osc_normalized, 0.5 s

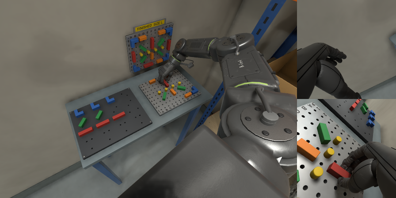R 481 -458 909, -1 -1 -100, 20 98 -1, 10, tips 11 28 104, 20 50 105, 5 51 105, -9 36 47, -18 35 43. L 460 219 1209, 0 0 -100, -100 0 0, 81, tips 13 10 103, 18 -89 104, 3 -90 105, -11 -90 102, -24 -88 86. Base. Head -38 53. Camera 112 -47 1480, 47 -37 -80, -62 -78 0

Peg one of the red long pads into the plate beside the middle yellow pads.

[-0.002, -0.002, 0.015, 0.000, 0.000, 0.000, 0.67, -0.011, -0.110, 0.035, 0.007, 0.067, 0.021, 0.002, 0.064, 0.023, 0.000, 0.000, 0.000, 0.000, 0.000, 0.000, 0.000, 0.000, 0.000, 0.000, 0.000, 0.000, -1.00, 0.000, 0.000, 0.000, 0.000, 0.000, 0.000, 0.000, 0.000, 0.000, 0.000, 0.000, 0.000, 0.000, 0.000, 0.000, 0.000, 0.000, 0.000, 0.000, 0.000]
